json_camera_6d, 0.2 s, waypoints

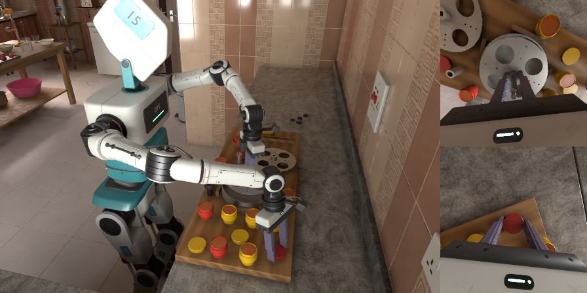R 180 324 994, 14 90 41, -68 39 -63, 57. L 116 109 1220, 1 86 52, 30 49 -82, 27. Base. Camera 832, -1 -86 -51
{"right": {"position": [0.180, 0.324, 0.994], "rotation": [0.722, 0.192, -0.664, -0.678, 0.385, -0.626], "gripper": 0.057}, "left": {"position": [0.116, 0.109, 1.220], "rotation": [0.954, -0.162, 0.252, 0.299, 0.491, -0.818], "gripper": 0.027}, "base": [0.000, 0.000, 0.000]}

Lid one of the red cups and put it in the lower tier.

{"right": {"position": [0.180, 0.323, 0.993], "rotation": [0.722, 0.192, -0.664, -0.678, 0.386, -0.626], "gripper": 0.047}, "left": {"position": [0.116, 0.119, 1.226], "rotation": [0.954, -0.163, 0.250, 0.299, 0.491, -0.818], "gripper": 0.000}, "base": [0.000, 0.000, 0.000]}
